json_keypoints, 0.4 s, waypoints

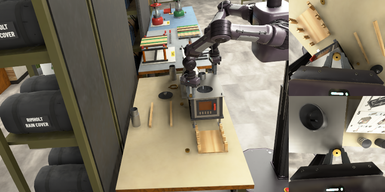R 331 -242 232, 0 0 -100, 15 -99 0, 24. L 511 59 232, 0 0 -100, 81 -58 0, 25. Base. Camera 567 1515 1061, 14 -87 -48, -99 -8 -14
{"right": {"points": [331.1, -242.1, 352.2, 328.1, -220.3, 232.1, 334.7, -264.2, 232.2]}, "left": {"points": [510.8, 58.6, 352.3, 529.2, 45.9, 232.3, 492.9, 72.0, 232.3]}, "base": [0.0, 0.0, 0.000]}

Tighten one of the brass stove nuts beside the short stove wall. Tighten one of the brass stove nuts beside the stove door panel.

{"right": {"points": [330.9, -243.4, 353.2, 335.3, -213.5, 233.3, 326.7, -272.3, 233.1]}, "left": {"points": [511.2, 57.9, 353.3, 529.5, 34.4, 233.2, 493.4, 82.0, 233.3]}, "base": [0.3, 0.2, 0.000]}
